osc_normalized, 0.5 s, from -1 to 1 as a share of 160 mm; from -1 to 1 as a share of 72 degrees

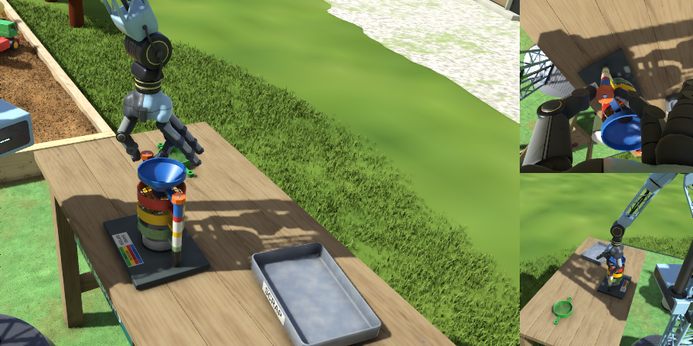R 307 451 980, 0 0 -100, 85 53 0, 29, tips 0 -29 176, 30 124 157, 0 23 178, -30 124 157. Base. Camera 1096 -392 1652, -41 75 -52, 83 54 12

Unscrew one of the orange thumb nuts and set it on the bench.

[0.001, -0.004, -0.004, -0.001, 0.000, 0.756, 0.88, 0.000, 0.114, -0.035, 0.000, -0.077, 0.062, 0.000, -0.151, -0.060, 0.000, -0.078, 0.061, 0.000, 0.000, 0.000]
